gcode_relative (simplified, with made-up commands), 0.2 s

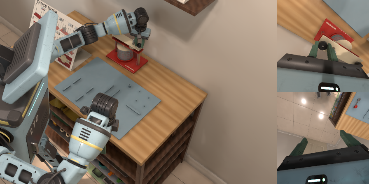R 418 -112 397, 0 1 -100, 0 100 1, 110. L 439 674 181, 0 0 -100, -98 18 0, 29. Base. Camera 582 -729 1450, -6 63 -77, 99 15 5

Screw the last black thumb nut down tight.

T2 G91 G1 X0.0 Y0.0 Z0.0 A0.0 B-0.1 C-24.1 S18.8
